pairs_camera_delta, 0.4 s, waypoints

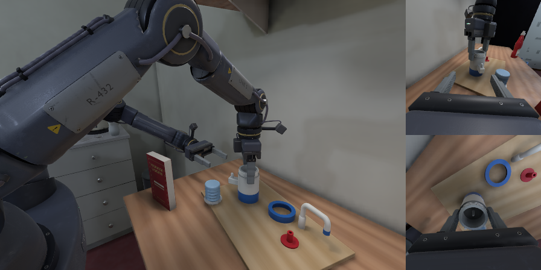R 141 120 580, 5 96 28, -7 29 -96, 64. L 50 93 699, 69 32 -65, -72 24 -65, 82. Base. Camera 387, -5 -96 -29

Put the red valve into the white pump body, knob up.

R: position x=+0 y=+2 z=+1 rotation rx=+0.1 ry=+2.9 rz=+0.9 grip=+14 | L: position x=+0 y=+0 z=+0 | base forward=+0 left=+0 turn_left=+0.0
